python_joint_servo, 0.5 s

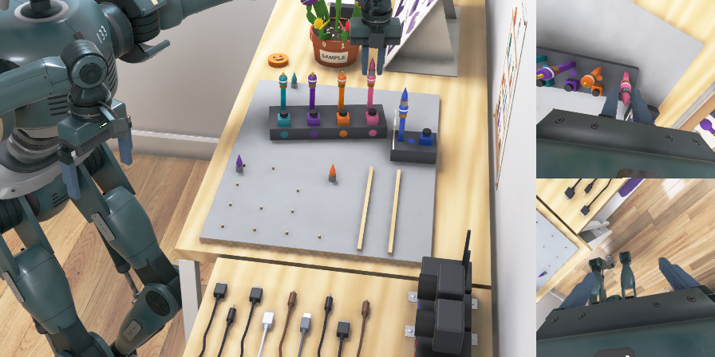R joints 128 50 -101 114 -60 97 -116, 368 -195 1089, 0 0 -100, 0 -100 0, 110. L joints 90 78 -82 70 -93 98 119, 423 591 952, -1 1 -100, 80 60 0, 23. Torso joints 344. Base. Camera 1330 -985 1967, -49 64 -59, 80 60 -1
right.servo_j([2.237, 0.867, -1.760, 1.988, -1.051, 1.697, -2.028])
right.gripper.move(0.110)
left.servo_j([1.564, 1.363, -1.423, 1.226, -1.628, 1.712, 2.077])
left.gripper.move(0.023)
torso.move(0.344)
base.move(0.000, 0.000, 0.000)

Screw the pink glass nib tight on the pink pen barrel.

left.servo_j([1.620, 1.363, -1.495, 1.225, -1.610, 1.701, 2.256])
left.gripper.move(0.016)
